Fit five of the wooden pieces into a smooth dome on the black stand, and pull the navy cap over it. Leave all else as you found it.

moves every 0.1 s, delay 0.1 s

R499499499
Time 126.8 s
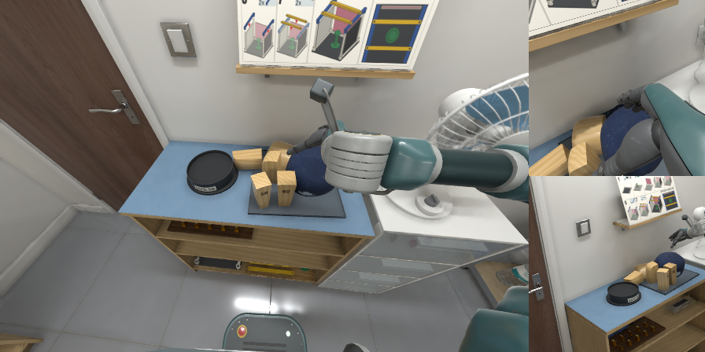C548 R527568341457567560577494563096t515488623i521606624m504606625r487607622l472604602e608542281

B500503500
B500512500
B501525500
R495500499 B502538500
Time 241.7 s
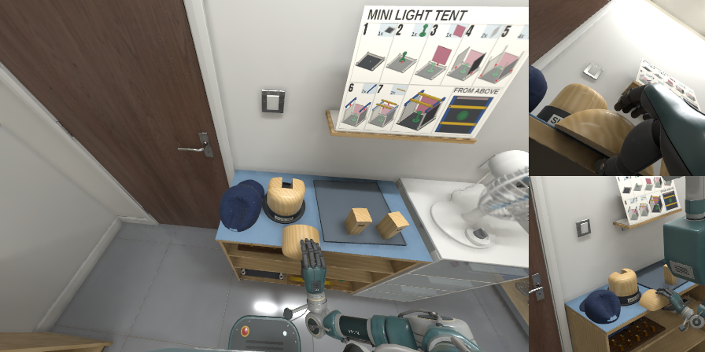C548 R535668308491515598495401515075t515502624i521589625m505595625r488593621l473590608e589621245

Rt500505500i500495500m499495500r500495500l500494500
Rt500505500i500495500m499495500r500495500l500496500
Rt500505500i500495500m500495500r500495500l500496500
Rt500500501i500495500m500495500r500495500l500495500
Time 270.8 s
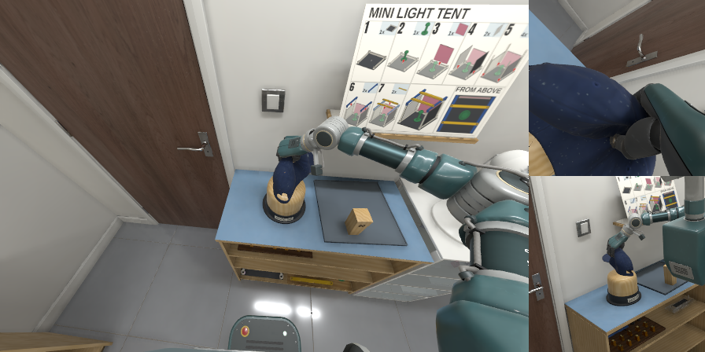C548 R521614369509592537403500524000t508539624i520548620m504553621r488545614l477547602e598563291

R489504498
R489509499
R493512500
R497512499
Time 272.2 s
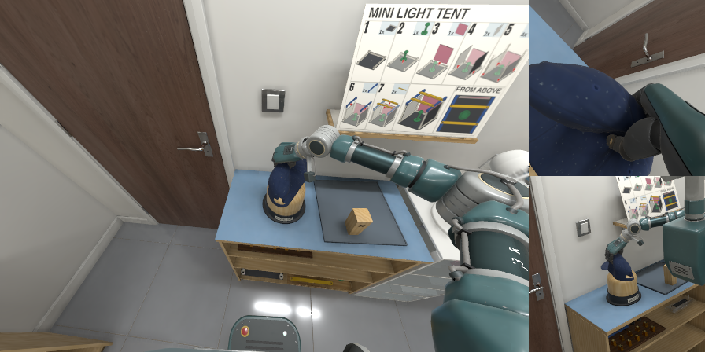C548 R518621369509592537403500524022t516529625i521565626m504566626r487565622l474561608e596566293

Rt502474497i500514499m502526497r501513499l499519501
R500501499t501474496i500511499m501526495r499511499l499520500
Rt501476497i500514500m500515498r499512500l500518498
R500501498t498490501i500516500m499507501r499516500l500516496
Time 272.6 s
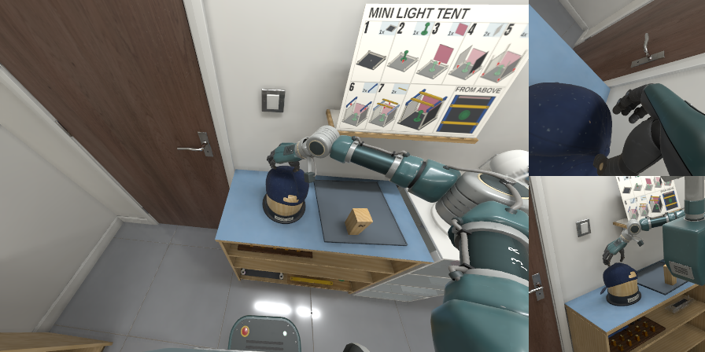C548 R518622369509592537403500524074t520501622i521585626m505595624r488585622l472582610e596566293

Rt497495502i500513500m499506502r500517500l500514495
R499501498t496494499i500515496m499510499r500517497l500513493
Rt497489495i500516492m499514494r500514495l500514491
R500501499t499485492i500517490m500512493r500513492l500516489
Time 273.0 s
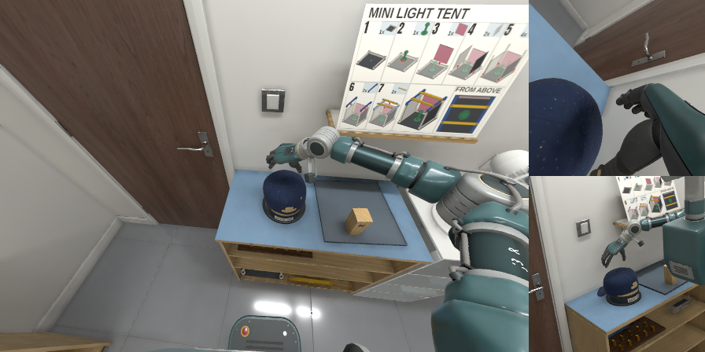C548 R518622369509592537403500524096t517487622i521604625m504607625r488606621l472601604e596567292

R500501499t500483489i500519486m500517487r500518487l498517486
R500501498t499486489i500515488m500511491l497516484
R500504496m500511491
R501508494t499496495r500505496
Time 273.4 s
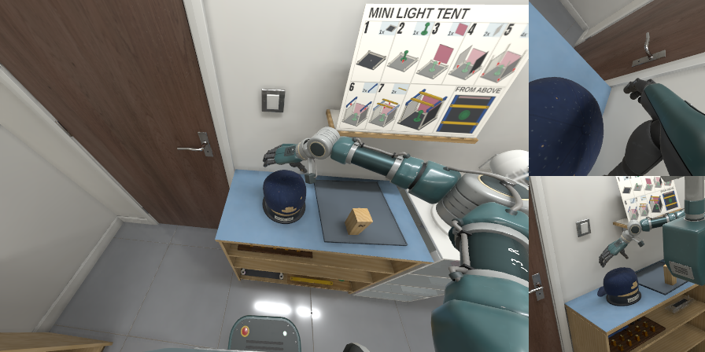C548 R519623369509592537403500524096t516468611i521626610m504625612r488626609l471618591e597567292

R502511493t500498498
R502511493r500502498
R502510493
R502510493
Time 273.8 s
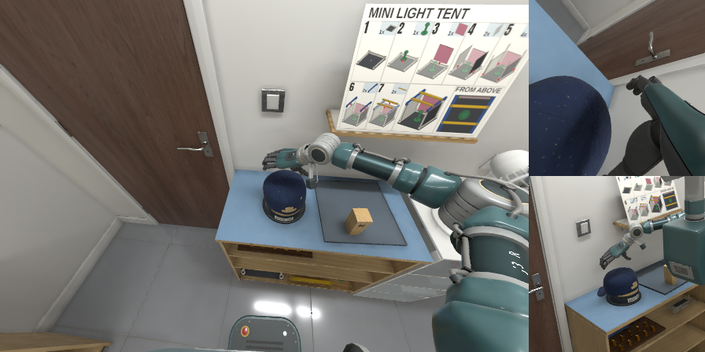C548 R520627367509592537403500524096t515464607i521630607m504631608r487631605l470622587e598569290

R502509494
R502508494
R502505494
R502503493
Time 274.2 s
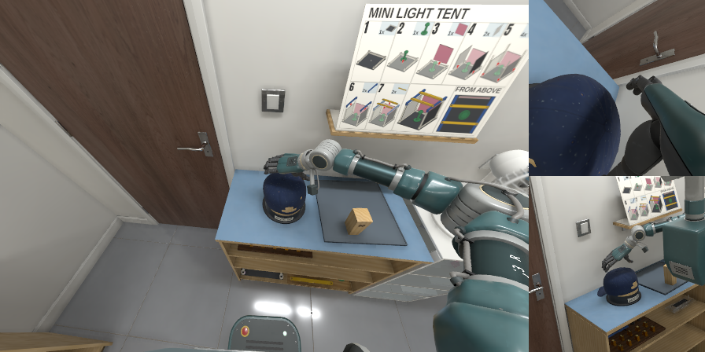C548 R521631365509592537403500524096t515463607i521630607m504631608r487631604l470623586e599570289

R501502495
R500503497
R499504499
R499505499e499498501
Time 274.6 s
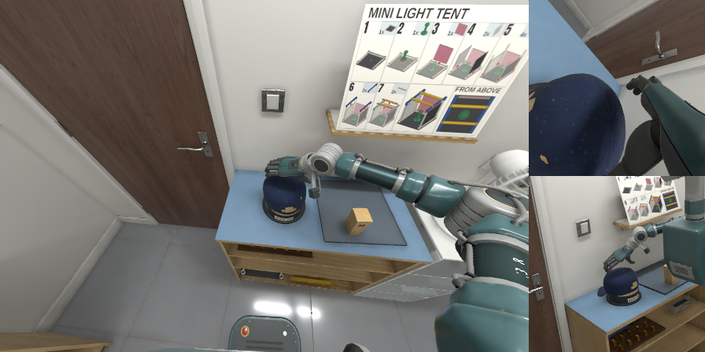C548 R522632363509592537403500524096t515463607i521630607m504631608r487631604l470623586e600571288

R498505499e499498501
R498505499e498502501
R499507499
R499506499
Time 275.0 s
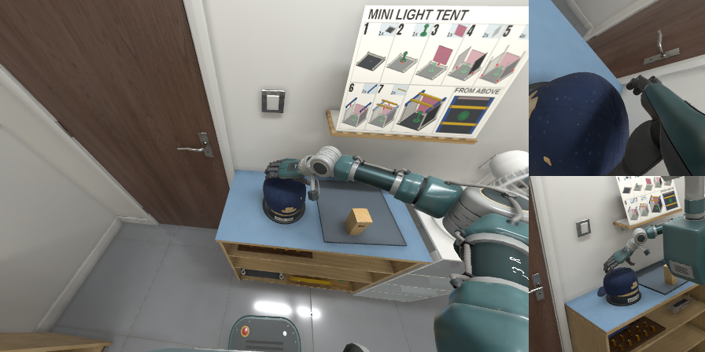C548 R522635363509592537403500524096t515463607i521630607m504631608r487631604l470623586e600571288

R499506499
R499507499
R499508499
R499508499
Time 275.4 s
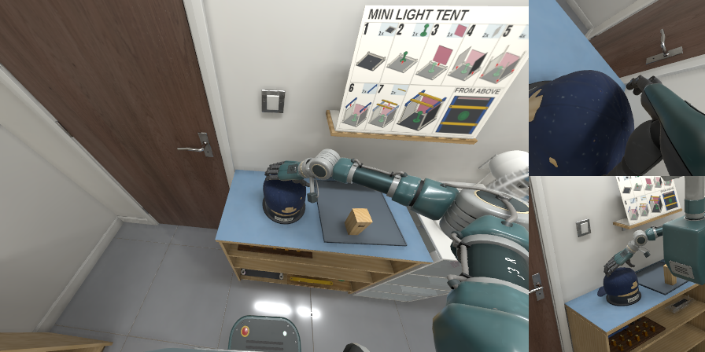C548 R522638364509592537403500524096t515463607i521630607m504631608r487631604l470623586e599573288

hold
Rl499502497
hold
hold
R498487498
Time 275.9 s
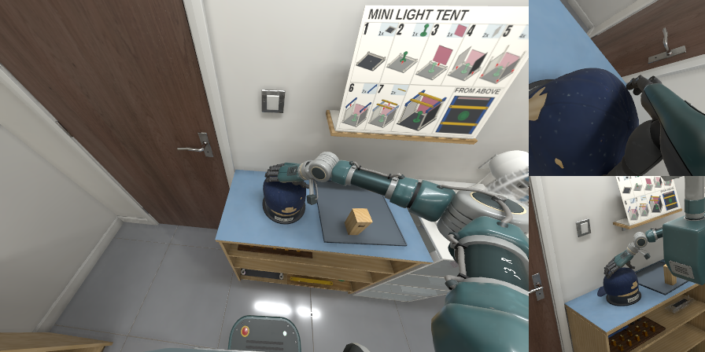C548 R522640364509592537403500524096t515463607i521630607m504631608r487631604l470623586e599574288

R498475497
R498467494
R497469487
R496472473
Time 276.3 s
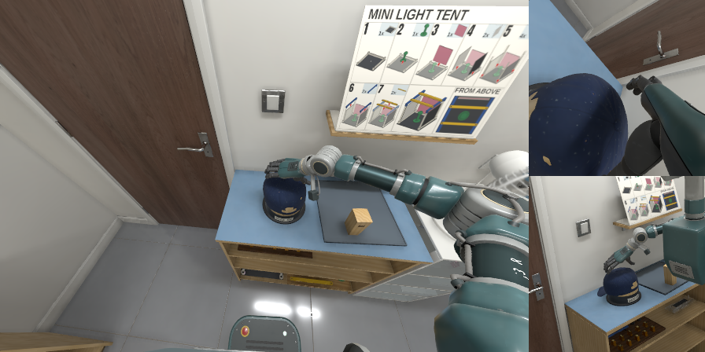C548 R522632363510592537403500524096t515463607i521630607m504631608r487631604l470623586e600571287

R495477459e517489483
R494479452e518488481
R494482454
R496490471
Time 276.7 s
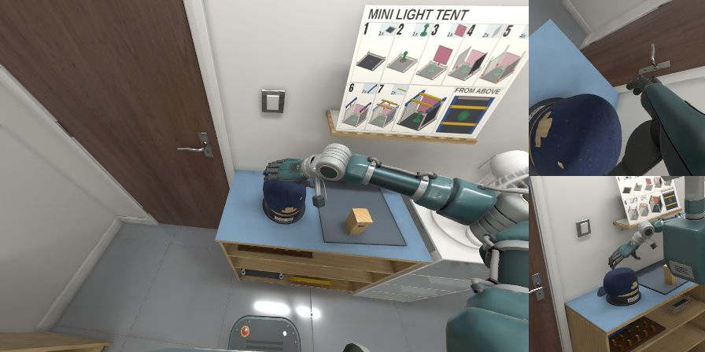C548 R520622348509592538403500524096t515463607i521630607m504631608r487631604l470623586e607566281

R497496489
hold
hold
R499500499
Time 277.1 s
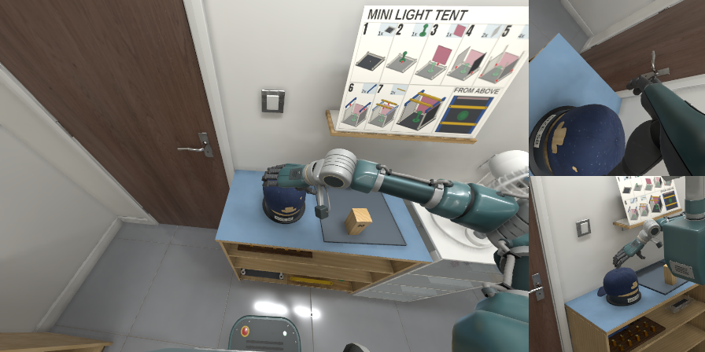C548 R520619341509592537403500524096t515463607i521630607m504631608r487631604l470623586e609565279

hold
hold
R499500498
hold
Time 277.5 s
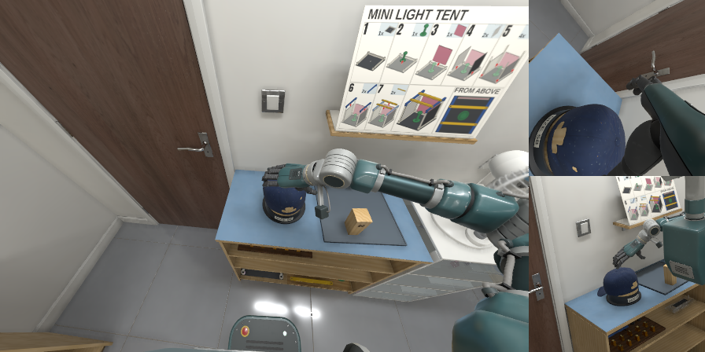C548 R520619341509592537403500524096t515463607i521630607m504631608r487631604l470623586e609565279

hold
hold
hold
hold
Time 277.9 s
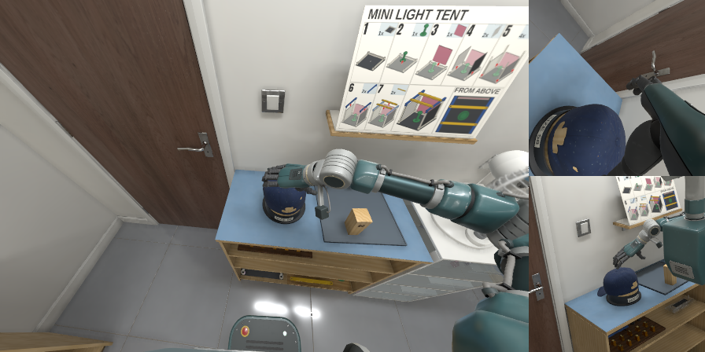C548 R520619341509592537403500524096t515463607i521630607m504631608r487631604l470623586e609565279

hold
hold
hold
hold
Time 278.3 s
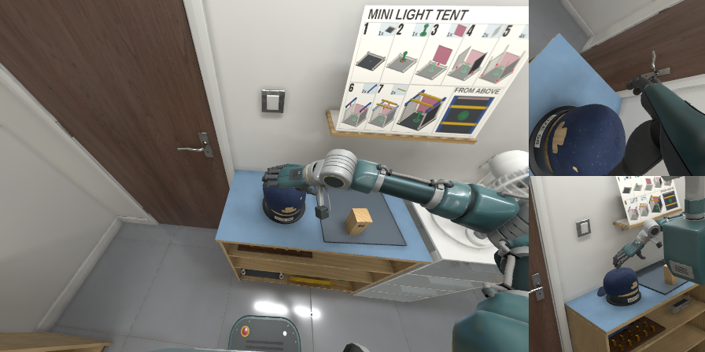C548 R520619341509592537403500524096t515463607i521630607m504631608r487631604l470623586e609565279

done
